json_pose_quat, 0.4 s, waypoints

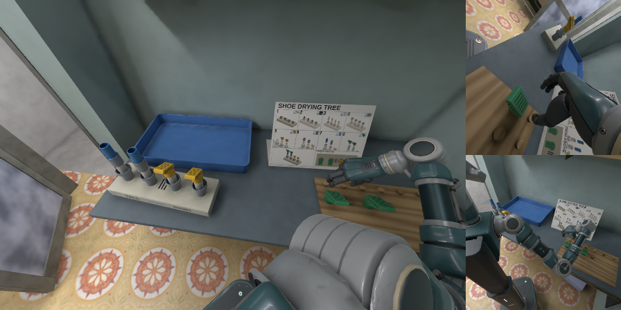R 136 -558 960, 18 -12 -98, 64 77 2, 61, tips 15 9 124, 23 85 125, 6 84 125, -10 40 66, -21 40 59. Base. Head -37 48. Camera 111 -53 1475, 53 -40 -75, -60 -80 0
{"arm": {"position": [0.136, -0.558, 0.960], "rotation": [0.106, 0.338, 0.935, -0.027], "gripper": 0.061, "thumb": [0.015, 0.009, 0.124], "index": [0.023, 0.085, 0.125], "middle": [0.006, 0.084, 0.125], "ring": [-0.010, 0.040, 0.066], "little": [-0.021, 0.040, 0.059]}, "base": [0.000, 0.000, 0.000], "head": [-0.644, 0.840]}

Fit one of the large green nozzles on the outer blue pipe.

{"arm": {"position": [0.127, -0.565, 0.873], "rotation": [0.098, 0.374, 0.922, -0.033], "thumb": [0.014, 0.009, 0.124]}}
